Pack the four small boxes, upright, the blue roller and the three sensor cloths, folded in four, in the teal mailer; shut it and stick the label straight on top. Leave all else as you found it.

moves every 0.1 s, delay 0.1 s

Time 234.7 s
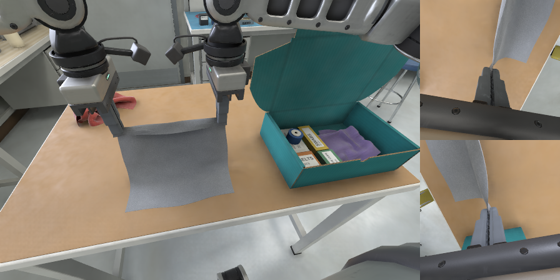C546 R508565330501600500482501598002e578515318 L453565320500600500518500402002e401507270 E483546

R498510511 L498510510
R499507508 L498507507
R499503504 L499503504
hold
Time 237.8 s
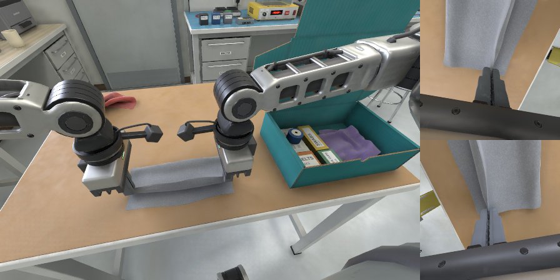C546 R512591308500600500482500598002e582526319 L457591299500600499518499402002e395517268 E483546

R500509501 L500510502
R500509502 L500509501
R500508502 L499508501
R500506501 L499506502
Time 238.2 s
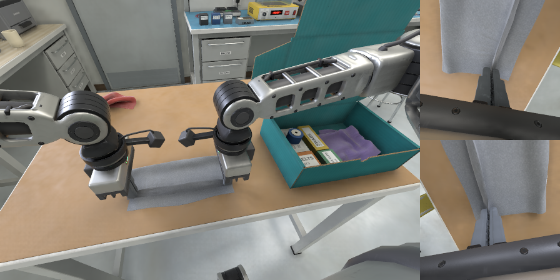C546 R511596309500600500482500598002e582529319 L457596300500600499518499402002e396520269 E483546

R500504501 L500504501
L500503500
hold
R500502500
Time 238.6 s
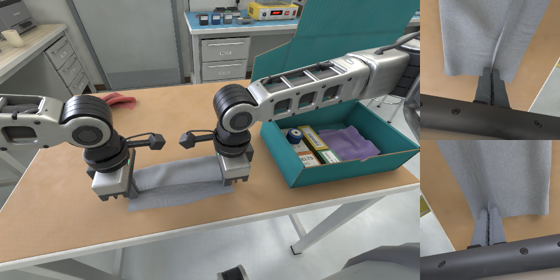C546 R511598309500600500482500598002e582529319 L457598301500600499518499402002e396521269 E483546

hold
R500502500500500500507 L500502500500500500507
R500502499 L500502499
R501503497499500500506 L500502497500500500507
R501503496 L500502496
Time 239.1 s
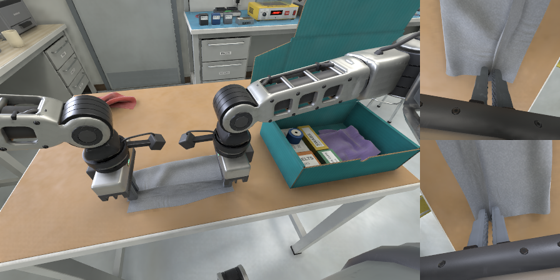C546 R511598309500600500482500598008e581529319 L457598301500600499518499402008e396521269 E483546

R501503496500500499505 L500503496500500500505
R501503496 L501503496
R501503497499500500505 L501502496499500500505
R501503496 L500502497
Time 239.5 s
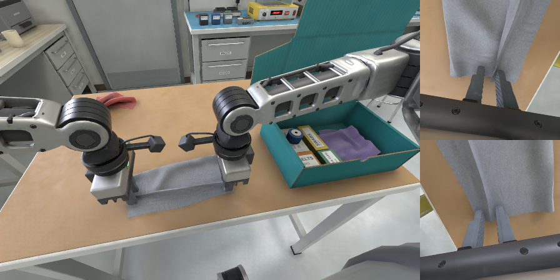C546 R511598308500600500482500598024e581529319 L457598299500600499518499402023e396521269 E483546

R501503496499500500505 L500503497500500500505
R502503496 L500502496
R502503497 L500502496
hold
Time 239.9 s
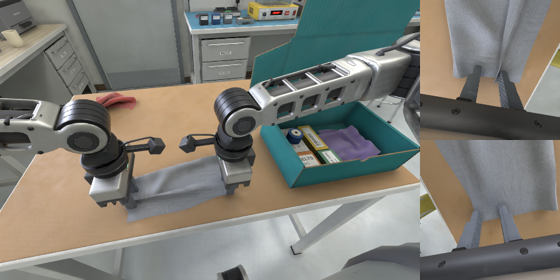C546 R512598307500600500482500598029e582530319 L457598298500600499519499402028e395521269 E483546

R501503498
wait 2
L500502499499500500500
L500502499498500500500
hold
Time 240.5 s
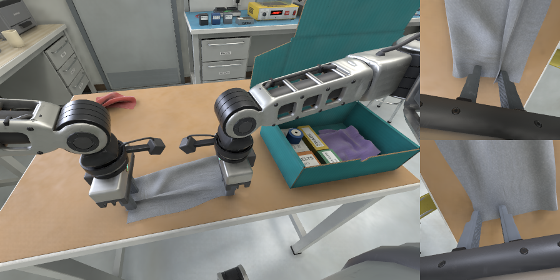C546 R512598306500600500482500598029e582530319 L457598297500600498519498402028e395521269 E483546

hold
L500502498500500500505
L500503497500500500509
L500503497
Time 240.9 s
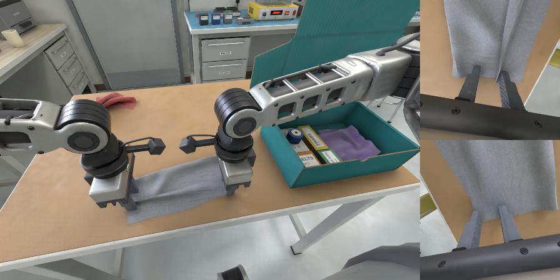C546 R512598306500600500482500598029e582530319 L458598297500600498519498402037e395521269 E483546

L500502497499500500505
L500502497
L500502497500500500505e499498499
L501502496e500498500
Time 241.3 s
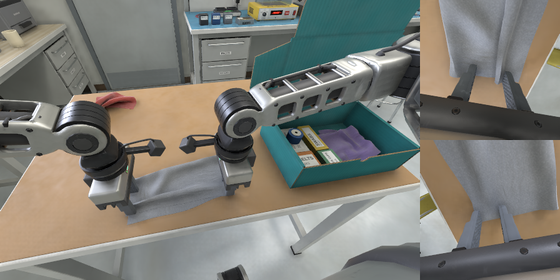C546 R512598306500600500482500598029e582530319 L458598296500600498519498402047e395521268 E483546

L501502497499500500504e499500500
L500502497
L500502497
hold
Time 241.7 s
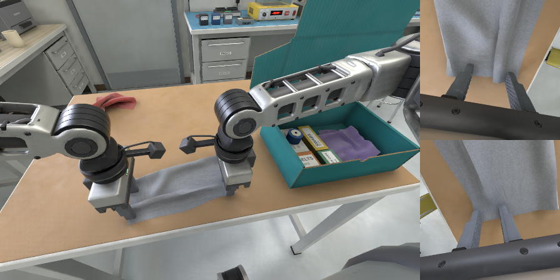C546 R512598306500600500482500598029e582530319 L458598295500600498519498402051e395520268 E483546

hold
hold
L500502498499500500503
L500502497500500500507
L500502497
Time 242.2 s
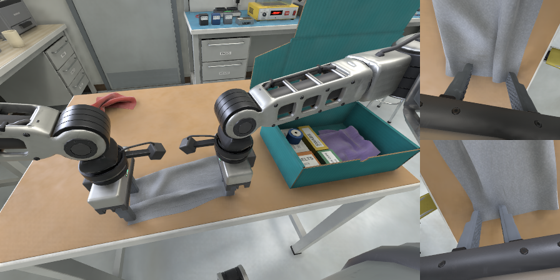C546 R512598306500600500482500598029e582530319 L458598295500600498519498402054e395520268 E483546

L500502497499500500504
L500502497
L500502497
hold
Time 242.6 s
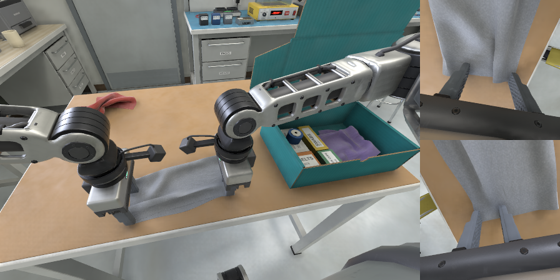C546 R512598306500600500482500598029e582530319 L458598294500600499519499402062e395520268 E483546

hold
L500502499
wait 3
R500499499 L500499499
R500496499 L500495499
R500490500 L500490500500500500500
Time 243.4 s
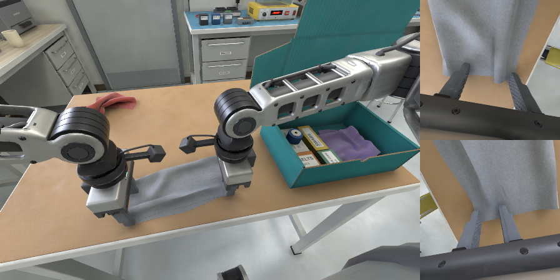C546 R512597306500600500482500598029e582530319 L458597293500600498519498402062e395520268 E483546

R501486500 L500486500501500500500
R501486501500502500500 L498485500
R501488501500504500500 L495486500501500500500
R502491502500508499500 L490488501
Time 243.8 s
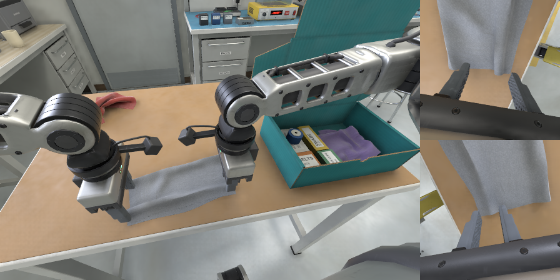C546 R512592306500600500484500599029e582527318 L458591293500600499519499402062e394517266 E483546

R502493504500512500503e502493498 L485490501e491493487
R502494505500514500500 L483492500
R503494504500515500500 L483492500
R503494504500515500500 L483491500
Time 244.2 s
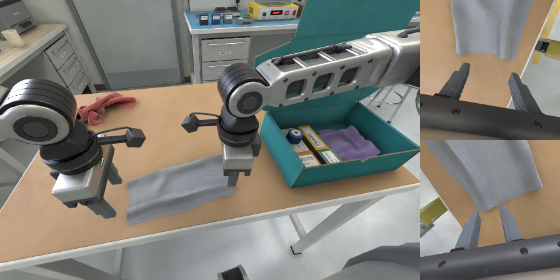C546 R513588308500600499502501600032e584524318 L451587293500600500519500402062e390515261 E483546

R503495504500514500500 L483491500
R503495505500514500500 L483491500
R503494505500514500500 L483491500
R503494505500514500500 L483492500
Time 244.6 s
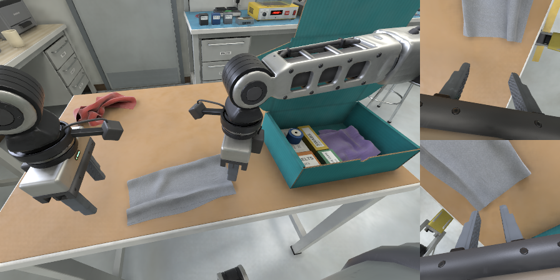C546 R514586310500600499521501598032e586524317 L444583293500600500519500402062e385514254 E483546

R503495504500514499503 L483492501
R503495504500514499500 L483491501
R503494504500514500500 L483491500
R504494505500515500500 L483491500
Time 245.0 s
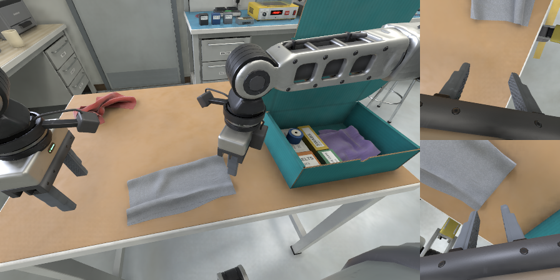C546 R516583312500600499545500589035e587523316 L436579293500600500519500402062e382514247 E483546

R504495505500514500500 L483491500
R503495504500514500500 L483491500e496497487
R503495504500514500500 L484492500
R502495504500511500500e502494498 L487493500
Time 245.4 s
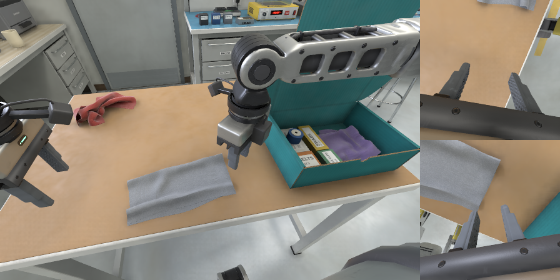C546 R517581313500600499561501579035e589522315 L429575293500600500519500402062e380514241 E483546

R501497503500508500500 L491495501
R501499501 L495498500
R501500500500501500500
L500500500
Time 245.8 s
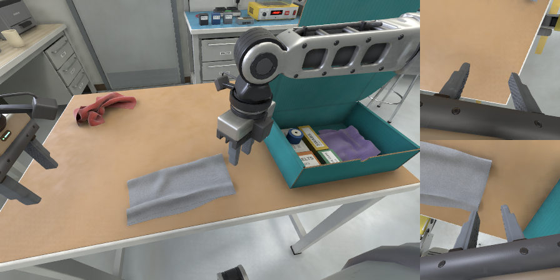C546 R518580315500600499571501571035e590520314 L425573293500600500519500402062e379514238 E483546

hold
R498500500500500500505
R492501498500503500500
R485503496500506500507
R477506494500510500500
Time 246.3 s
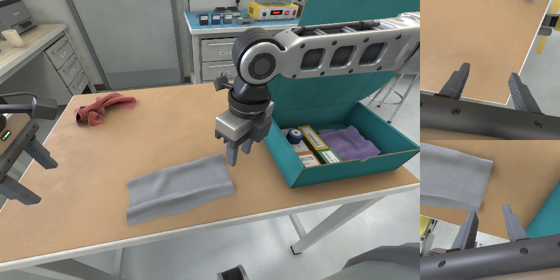C546 R516580314500600499572501569040e589520315 L425573293500600500519500402062e378514238 E483546

R470507492500512500508
R467507492500513500500
R466507492500514500507
R467507492500514500500
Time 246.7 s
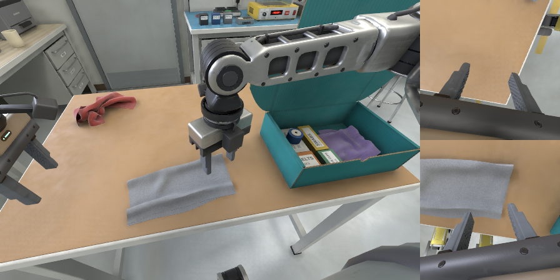C546 R504583311500600499583501556055e576521320 L425573293500600500519500402062e379514238 E483546

R467508492501513500508e464500507
R467508491501513500500e464500505
R469508492500513500500e467503503
R480514495500509500500e477505501
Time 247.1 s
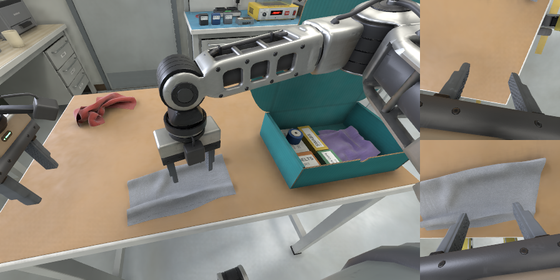C546 R491586308500600500592500540070e559521323 L425573294500600500519500402062e379514238 E483546

R492520498e490510501
R498520500e497511501
R500518500500500501500
R500514500
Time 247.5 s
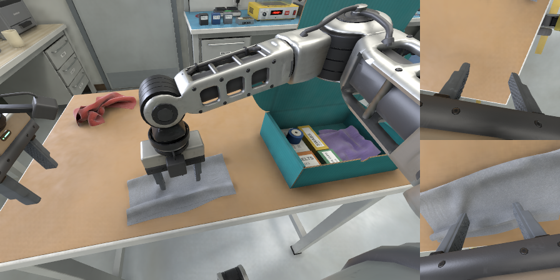C546 R484593306500600500596500529070e552525324 L425573293500600500519500402062e379514238 E483546

R501509500
R500506500
R500504500
R500504500
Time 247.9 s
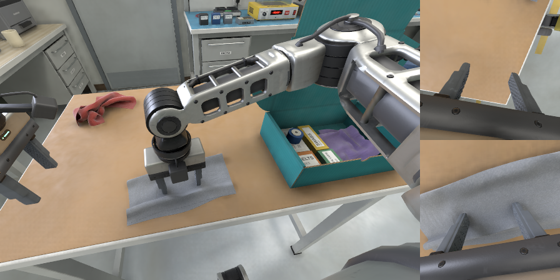C546 R484597306500600500596500529070e552527324 L425573294500600500519500402062e379513238 E483546

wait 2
R500504500499500500490
R500504500499500500490
hold
R501504500500500500500
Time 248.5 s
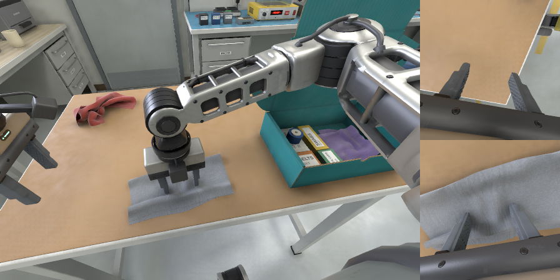C546 R484597306500600500596500529060e552527324 L425573294500600500519500402062e379514239 E483546

R501504500500500500490
R500504500500500500490
R500504500500500500490
hold
hold
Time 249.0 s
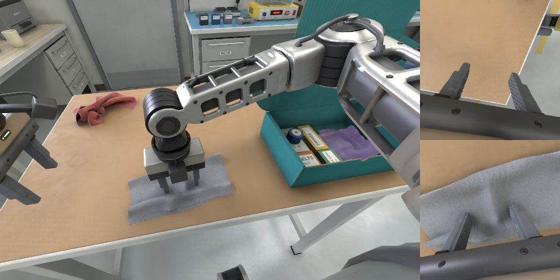C546 R484597306500600500596500529060e552527324 L425573294500600500519500402062e379514239 E483546

R501504499499500500504
R501504499499500500494
R501504500499499500490
R501504500500499500490
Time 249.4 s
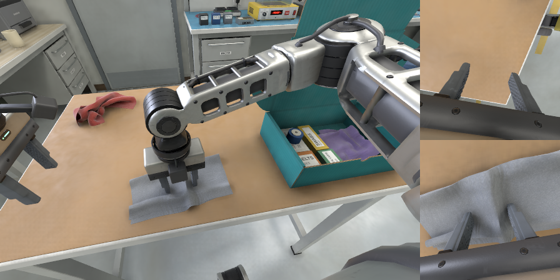C546 R484597306499600500596501529054e552527324 L425573294500600500519500402062e379514239 E483546

R501504500500500500500
hold
hold
hold
R500504500499500500503
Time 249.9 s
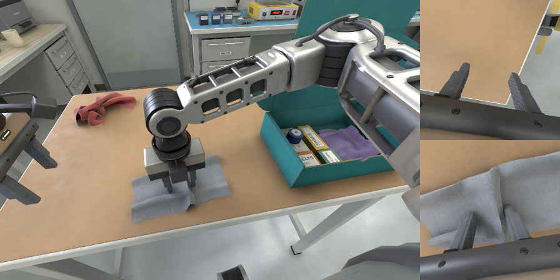C546 R484597306499600500596501529044e552527324 L425573294500600500519500402062e379514239 E483546

hold
R501504500500500500497
hold
hold
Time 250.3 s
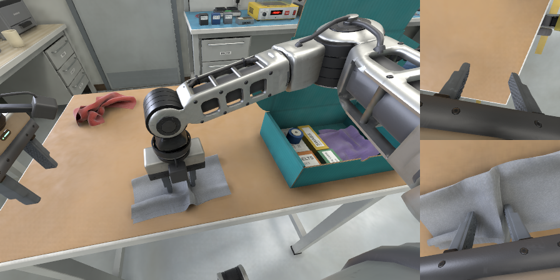C546 R484597306499600500596500529044e552527324 L425573294500600500519500402062e379514239 E483546

R501504500499500500490
R500504500499500500490
R500504499500500500492
hold
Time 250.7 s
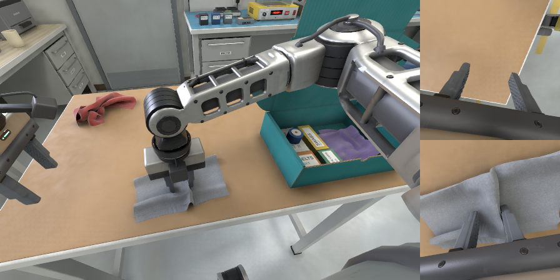C546 R484597306499600500596501529027e552527324 L425573294500600500519500402062e379514239 E483546

R501504500499500500491
hold
R501504500500499500493
hold
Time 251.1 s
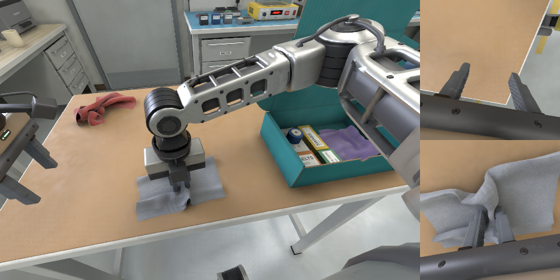C546 R484597306499600500596501529012e553527324 L425573294500600500519500402062e379514239 E483546

R500504500499500499494
R500504500499500499494
R500504499500500500500
hold
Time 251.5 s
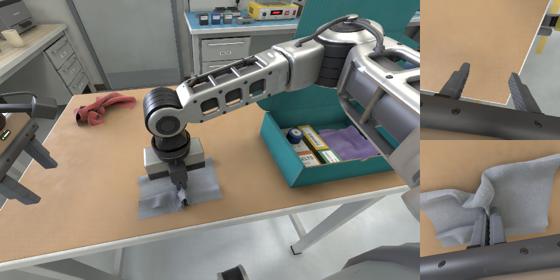C546 R484597306500600500596500530003e552527324 L425573294500600500519500402062e379514239 E483546

hold
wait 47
R501500500
R501496500
R500490500
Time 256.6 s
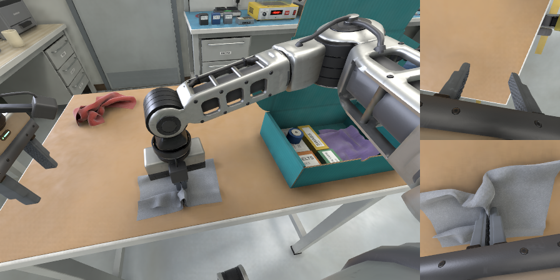C546 R484597306500600500596500529003e552527324 L425573293500600500519500402062e379513238 E483546

R500486499
R500484500
R500482501
R500481500
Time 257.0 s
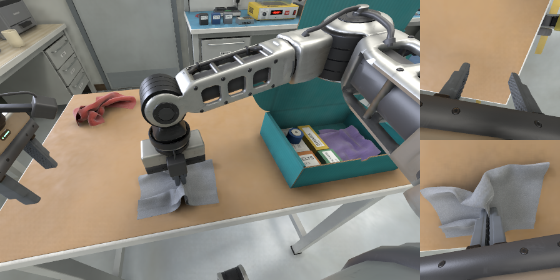C546 R484592306500600500596500530003e553524324 L425573293500600500519500402062e379513238 E483546

R500480500
R500479500
R500479500e501486498
R500479500
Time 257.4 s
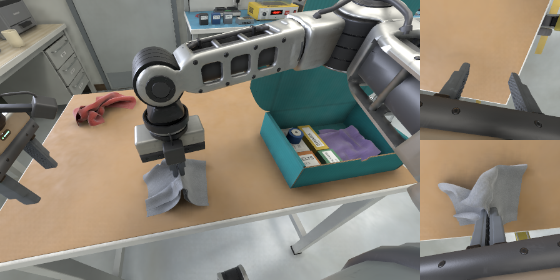C546 R484582306500600500596500529003e554520323 L425573293500600500519500402062e379513238 E483546

R501480501
R505482504499502500500
R509484507500504500500
R511485508500504500500
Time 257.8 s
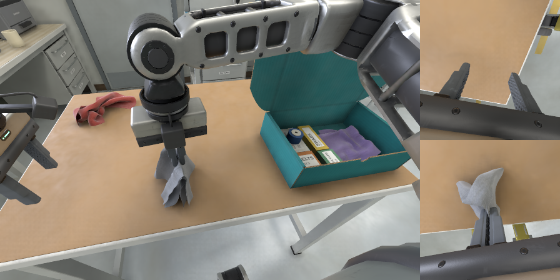C546 R486573307499600499596501527003e556515323 L425573293500600500519500402062e379514238 E483546

R512485508500504500500
R512484508500504500500
R511485508500504500500
R508488507500503499500
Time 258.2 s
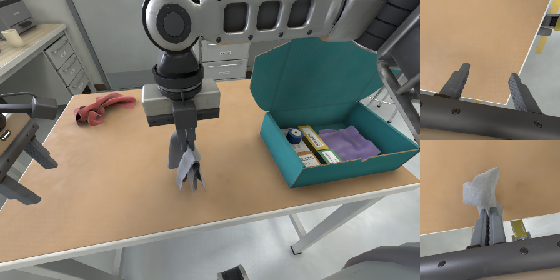C546 R491566311499600500598501521003e562513322 L425573293500600500519500402062e379514238 E483546

R506491505500502499500
hold
R501499500500501500500
R500500500
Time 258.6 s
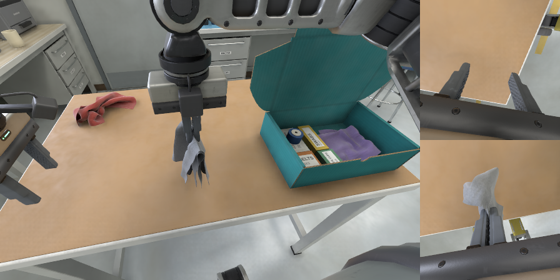C546 R493563313500600500598500519003e565511321 L425573293500600500519500402062e379514238 E483546

hold
hold
hold
hold
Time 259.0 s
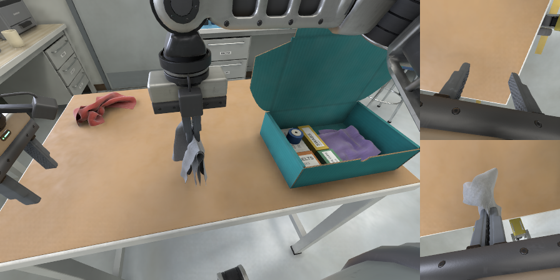C546 R493563313500600500598500518003e565511321 L425573293500600500519500402062e379514238 E483546

hold
hold
hold
hold
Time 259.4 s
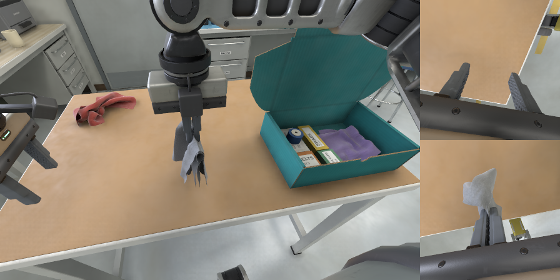C546 R493563313500600500598500518003e565511321 L425573293500600500519500402062e379514238 E483546

hold
hold
hold
hold
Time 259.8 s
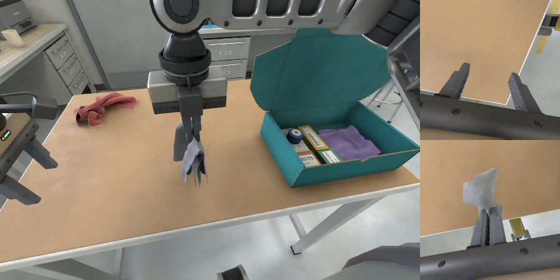C546 R493563313500600500598500518003e565511321 L425573293500600500519500402062e379514238 E483546

hold
hold
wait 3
R500498500 L500498500
R500493500e501490499 L500493500e500492500
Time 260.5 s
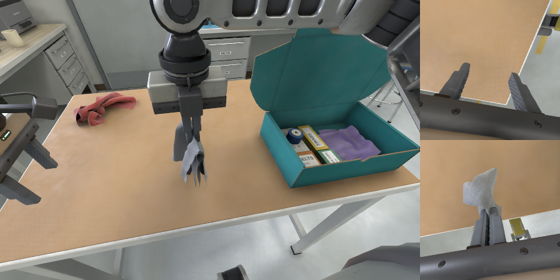C546 R493563313500600500598500518003e565511321 L425573293500600500519500402062e379514238 E483546

R500484500e501482499 L500484500e500484500
R500477500e501479500 L500477500e500480500
R500476500e500478500 L500476500e500478500
R500477500e500478500 L500477500e500478500
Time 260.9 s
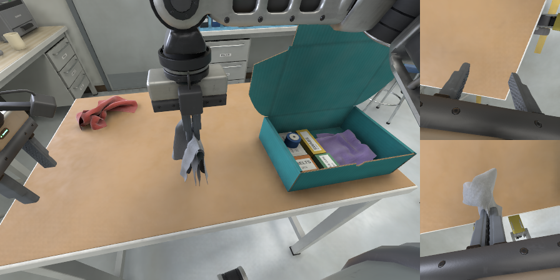C546 R493562313500600500598500518003e565510321 L425572293500600500519500402062e379513238 E483546

R500478500e500478500 L500478500e500478500
R500480500e500479500 L500480500e500479500
R500486500e501482501 L500485500e500481500
R500493500e501490501 Le500489501
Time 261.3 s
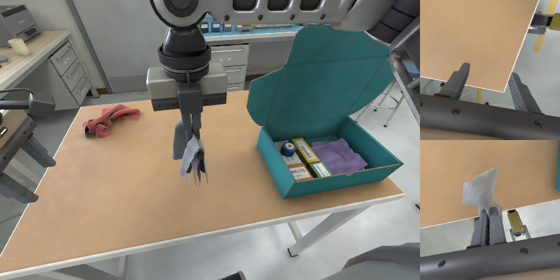C546 R493562313500600500598500518003e565510320 L425572293500600500519500402062e379513238 E483546

hold
hold
R500500500
hold
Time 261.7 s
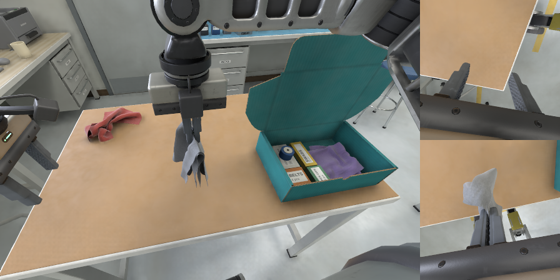C546 R493564313500600499598500518003e565511321 L425574293500600500519500402062e379514238 E483546

hold
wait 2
R506500503
R514500506
R523499509
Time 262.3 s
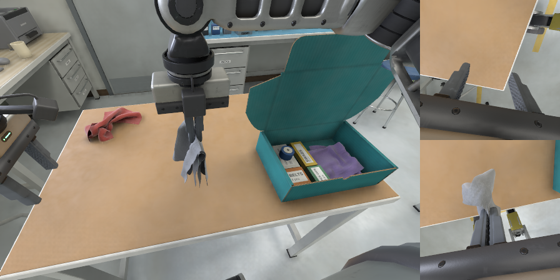C546 R495564314500600500598500518003e566511321 L425573293500600500519500402062e379514238 E483546

R528499512
R530500513
R530500513
R531499512
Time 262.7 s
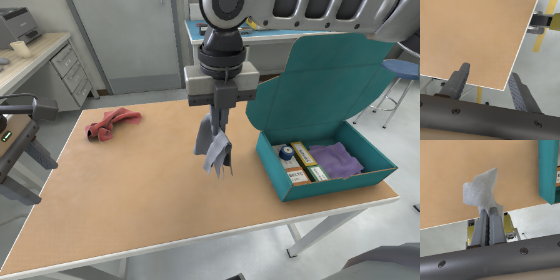C546 R507563319500600500598501518003e578513318 L425573293500600500519500402062e378514238 E483546

R532499511
R533500509e529503485
R534500508
R534500507
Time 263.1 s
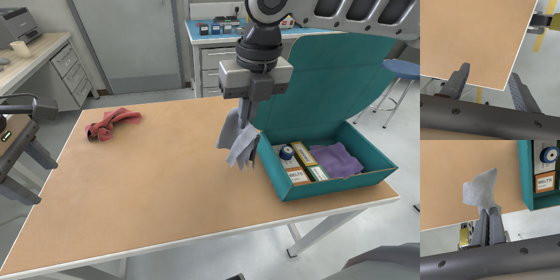C546 R522563323500600500598500518003e591515313 L425573293500600500519500402062e378514238 E483546

R534500507
R534500507
R534500508
R534500508
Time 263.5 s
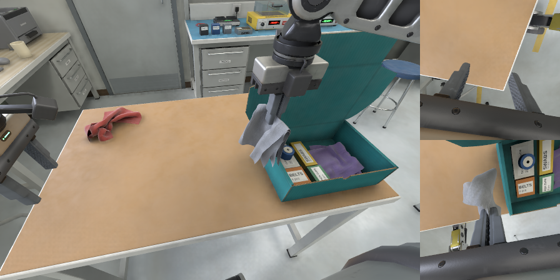C546 R535563326500600500598500518003e603519304 L425573293500600500519500402062e379514238 E483546

R534500507
R534500507501500500500
R535500507
R535500507
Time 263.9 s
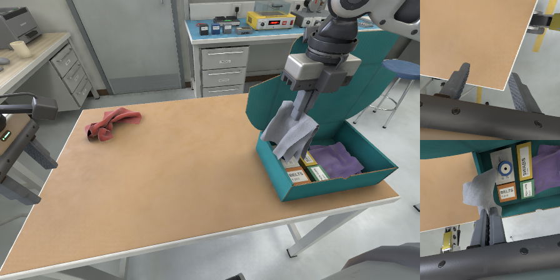C546 R552563330500600500598500518003e612523295 L425573293500600500519500402062e379514238 E483546

R534500508
R534500507500500499500
R535500507500500498500
R535500507500500497500
